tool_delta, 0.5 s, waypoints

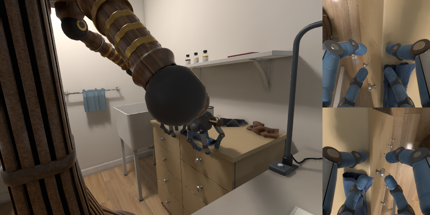R 196 334 720, 24 97 9, -94 21 27, 57, tips 0 -38 179, 38 0 178, 0 39 179, -38 -2 179. L 65 334 960, 20 97 16, 24 -21 95, 58, tips 0 38 179, 38 0 179, 0 -39 179, -37 1 179. Base. Camera 494, -1 18 98, 100 7 0

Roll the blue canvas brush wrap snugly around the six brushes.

R502499503500502500501t500500500i501500501m500500500r502502500 L500503488500501500499t500500500i500500500m500500500r500500500
